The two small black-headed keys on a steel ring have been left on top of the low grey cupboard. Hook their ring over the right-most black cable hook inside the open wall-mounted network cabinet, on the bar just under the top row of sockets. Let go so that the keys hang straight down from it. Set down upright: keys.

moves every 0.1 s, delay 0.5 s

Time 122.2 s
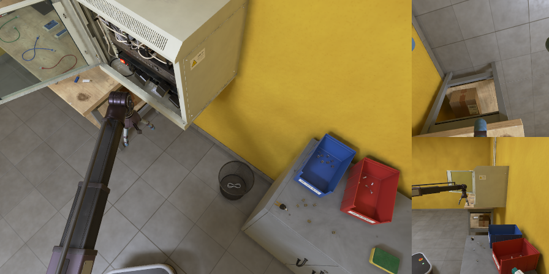C564 R414773390500600500401500489142t500418647i571541647m429541647e412711365

hold
R505500496500504499500t500506500i495497500m505497500
R513500489500510498500t500512500i490494500m510494500
R524500480501518496500i490494500m510494500
R533499472501526495500t500509499i491495499m509495499
R543499465502534493500t500506500i491495500m509495500
R551499459503541491500t500506500i490495500m510495500
R558498455504546490500t500506500i490494500m510494500
R560497454505549489500t500507500i490494500m510494500
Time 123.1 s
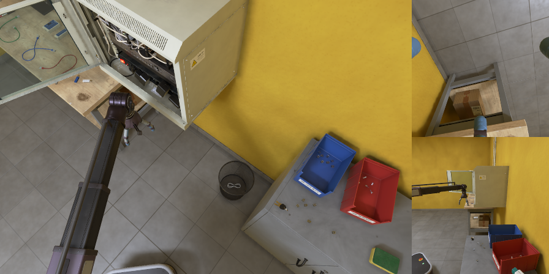C564 R416773388501600500400501494131t500427647i564537647m436537647e413711364

R560496455507550489500t500507500i490494500m510494500
R559496458508550488500t500508500i490494500m510494500
R559495460509550488500t500508500i490494500m510494500
R559494462509550488500t500509500i490494500m510494500
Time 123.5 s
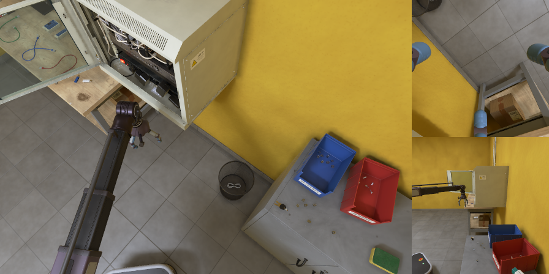C564 R430773377509600500405508531108t500435647i553531647m447531647e420711354

R558494464511550488500t500509500i489494500m511494500
R558493465512550487500t500509500i490494500m510494500
R558492467513549487500t500512500i495497500m505497500
R558491468514548486500t500512500i496498500m504498500
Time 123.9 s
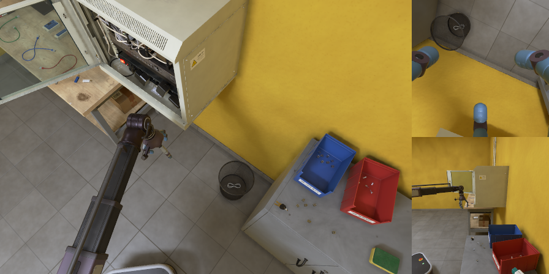C564 R448772365520598500432514572088t500443647i543525647m457525647e430711341

R558491470515548486500t500512500
R558490471516547485500t500503499i492496498m508496498
R558489472518547485500t500511496i483490493m517490493
R559488473519546484500t500502499i498499499m502499499
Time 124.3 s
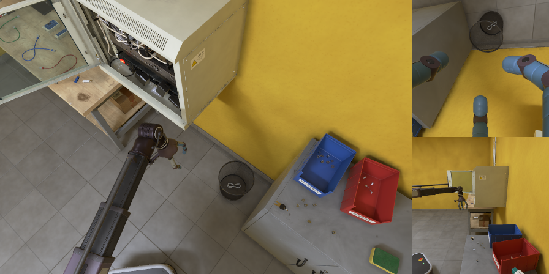C564 R467770353531595497482509598062t500454647i531518647m469518647e440711331

R559488475520546483500t500502501i505503502m495503502
R560487475520545483500
R560486476521544482500i506503502m494503502
R561486476522543481500
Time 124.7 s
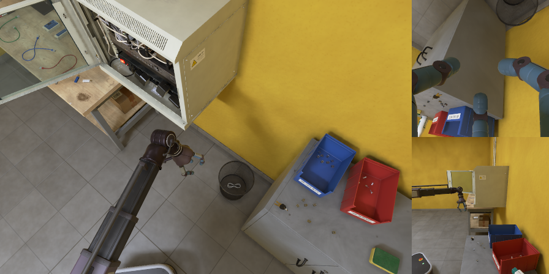C564 R486767343542590492534492594047t500467647i526515647m474515647e451711325

R561485477523543480500
R562485478523542480500
R563484478524541479500
R563483478525540478500
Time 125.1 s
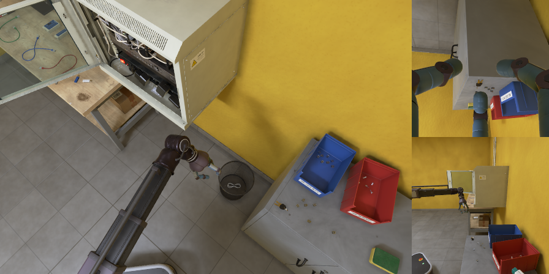C564 R507763334553583485574463556044t500469646i525515647m475515647e462711321

R563482477526539476500
R564482477526538476500
R565481477527537475500
R566481477527536474500
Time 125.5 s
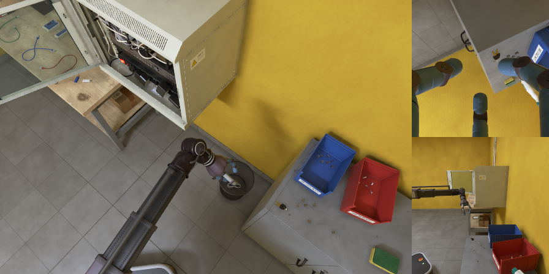C564 R527758326562576478578438506046t500469647i527515647m473515647e475711319

R565480476527535473500
R562481476527533473500
R557482478525529475500
R550484480522524477500
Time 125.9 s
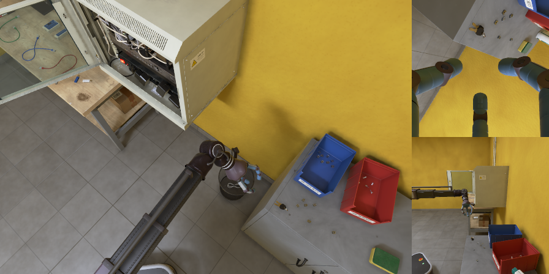C564 R545753320568568471557427463046t500469647i527515647m473515647e489711317

R541486484517519481500
R532489487513514485500
R521492492509509490500
R511496495
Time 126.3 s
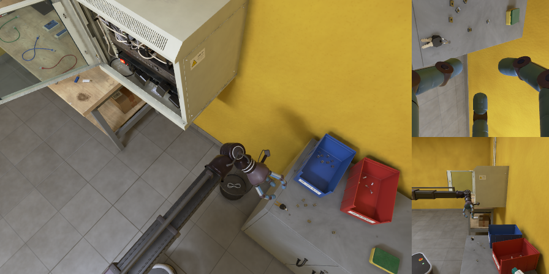C564 R569746311573557461509436424046t500469647i527515647m473515647e506711316

hold
R501499499
hold
hold
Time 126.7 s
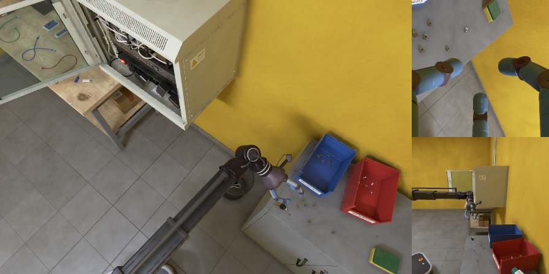C564 R581742306575550456482452414046t500469647i527515647m473515647e518711315

hold
R500503500e500504501
R500509500e500509501
R500517500e500517501
R500525500e501523501
R500532500e501528500
R500537500e502530500
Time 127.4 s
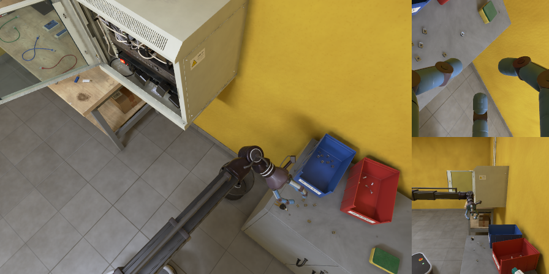C564 R584741305575548455476456413046t500469647i527515647m473515647e520711315

R500537500e502530500
R500535500e501530501
R499534501e501530501
R499533501e500530501
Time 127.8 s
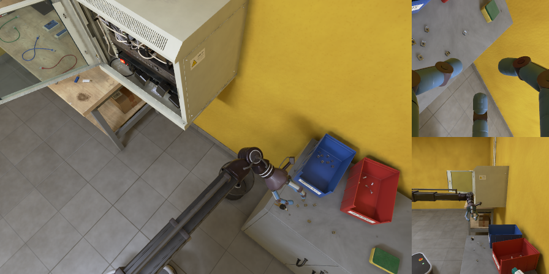C564 R584744305575549455477456413046t500469647i527515647m473515647e520715315

R500534500e501530501
R500533500e501530501
R500533500e501530500
R500533500e501530501
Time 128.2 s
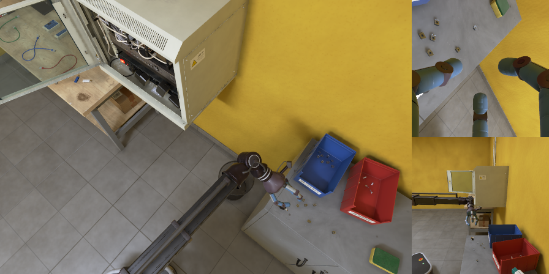C564 R584755305574550456477457413046t500469647i527515647m473515647e521725314

R500533500e501530501
R500533500e501530501
R500531500e500530501
R500527500e499530502
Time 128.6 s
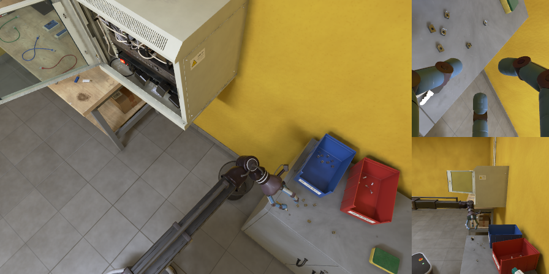C564 R584765305574550456477457413046t500469647i527515647m473515647e521735314

R500520500e499524502
R500512500e499515501
hold
hold
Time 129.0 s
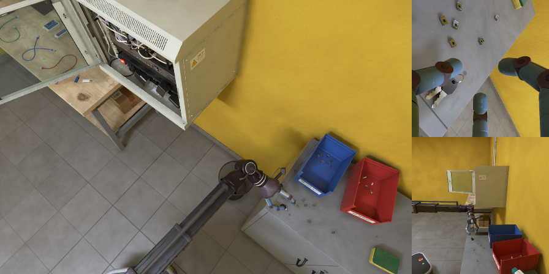C564 R584776305574550456477457413046t500469647i527515647m473515647e521745314

hold
R500500500500501500500t500502500i498499500m502499500
R500501499500502501500t500503499i496498499m504498499
R500503497501503501500t500511497i486492495m514492495
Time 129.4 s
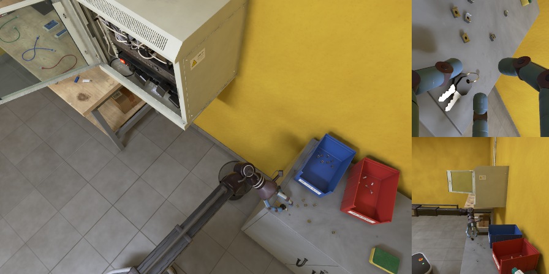C564 R584783305575549455477456413046t500469647i527515647m473515647e520754315

R500505496501504502500t500503500i497499500m503499500
R500506496502504503500t500507498i491495497m509495497
R500507497502503503500t500497501i505503502m495503502
R500507498502502503500t500497501
R500506499502501503500t500496502
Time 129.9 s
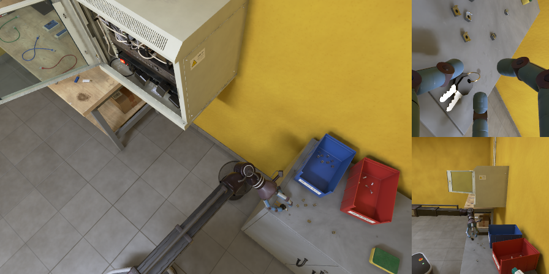C564 R584784305574549454476456413041t500471646i525514646m475514646e521754315

R500506500502500503500
R500505500
R500505500502500502500
R500504500502500502500
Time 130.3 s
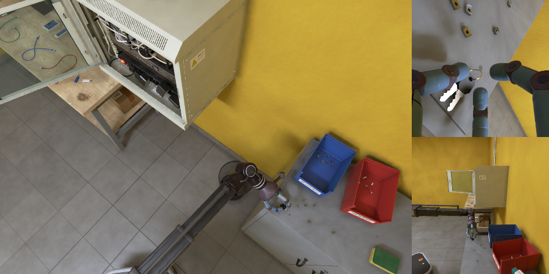C564 R584786304571552453474457414029t500476645i519511645m481511645e523754315

R501505500
R501505500501500502500
R500500500500500500500
hold
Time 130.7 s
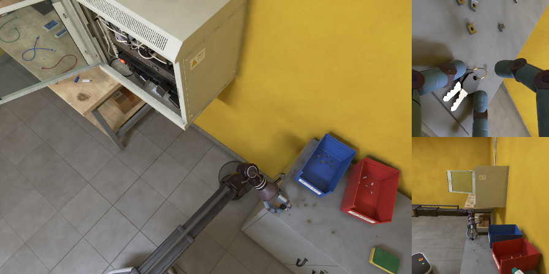C564 R584788303569555453475458413037t500473647i523513646m477513646e524754315

Rt500497501
Rt500497501m499499501
Rt500497501
Rt500497501
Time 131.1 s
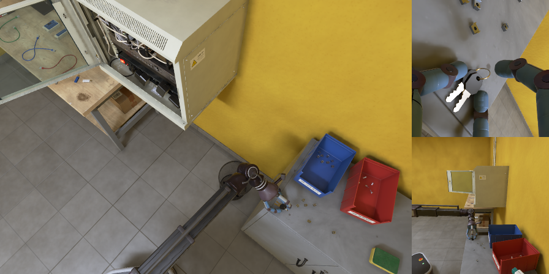C564 R584789304569556454475459412035t500476646i523513646m478514646e524754314

Rt500502500i498499500m502498500
Rt500504500i497498500m505497500
R500501499t500505500
Rt500505500i496498500m505497500
R500501499500500501500t500505500i497498500m505497500
Rt500505500i497498500m505497500
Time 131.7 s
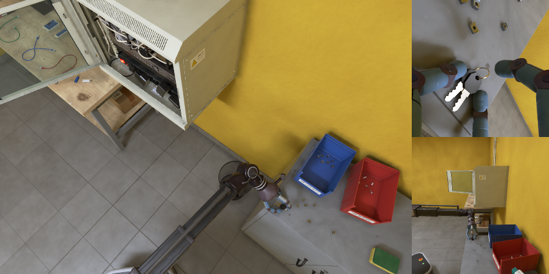C564 R584788304569556454475459412036t500474646i523513646m477513647e524754314

R501502500t500499500i496498500m500500499
Rt500499499i496498500
Rt500504498i498499499m505495497
R500501500501500500500t500506498i498498498m507494497
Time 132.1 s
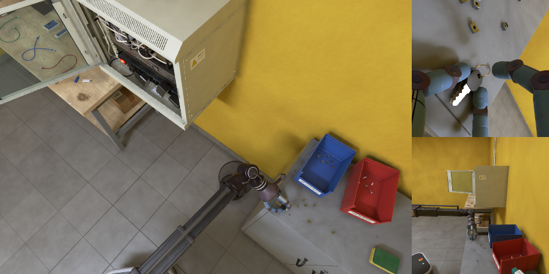C564 R584789303569556454475459412027t500479647i519511646m482510647e524754314

Rt500505499m506495498
Rm504495499
hold
Ri500501500
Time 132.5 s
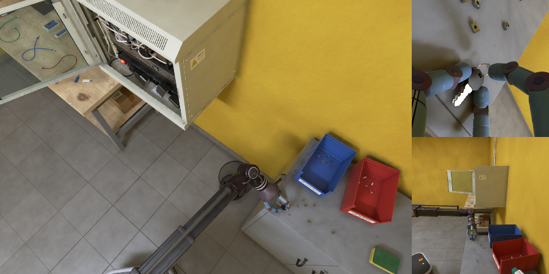C564 R584789303568557454475459412023t500480646i515509646m483511647e524754314

hold
hold
R500498500
R500493500e500493500
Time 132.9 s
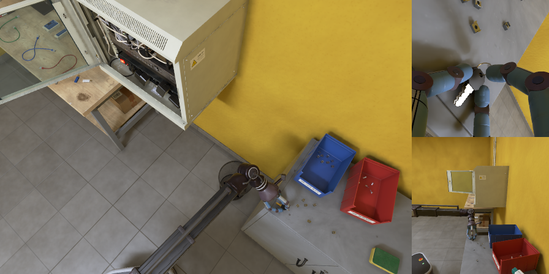C564 R584789303568557455475460412019t500481646i514508644m485511647e524754314

R500485500e500485500
R500476500m503493497e500478501
R500468500e499472501
R500463500e498470502
R500463500e498469502
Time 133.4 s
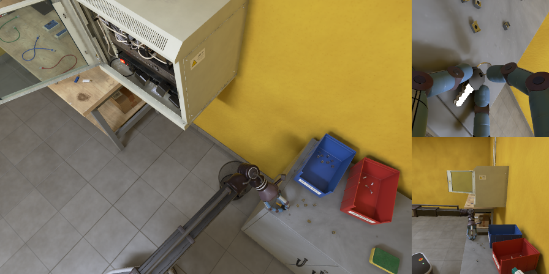C564 R584789303568557455475460412020t500481647i514508645m485511647e524754314

R500463500500500501500e499470501
R500466500e500470501
R500467500e500470501
R500467500e500470500
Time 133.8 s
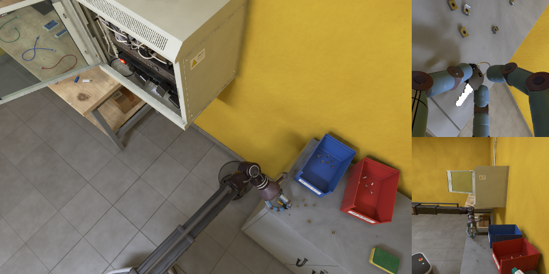C564 R584782303568557455475460412020t500481647i514509645m485510647e524748314

R500467500e500470500
R500467500e500470500
R500469500t500505498i500499500m504494498e500470500
R500475500e501472499
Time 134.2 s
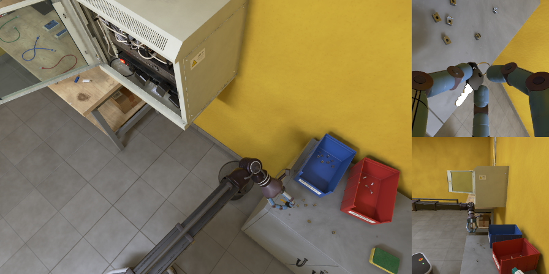C564 R584771303569556454475459412020t500481647i514509645m484510647e524738314

R500484500e501481499
R500492500m505494497
Ri499500500
hold
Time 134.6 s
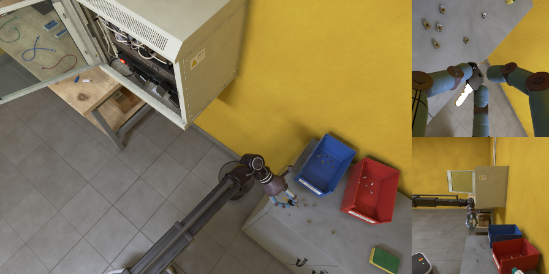C564 R584761303569556454475459412020t500481647i514509645m484510647e524728314

hold
R498494501498499498500
R496488502495498495500
R493479504491496491500
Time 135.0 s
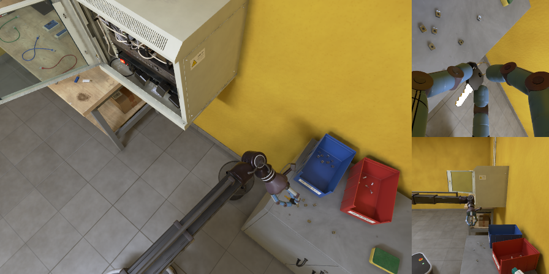C564 R584756303568557454475459412020t500481647i514508644m484510647e524721314

R490471507488495488500
R485462511485494485500
R479454516483492482500
R472446523481491479500
R465440529480490476500
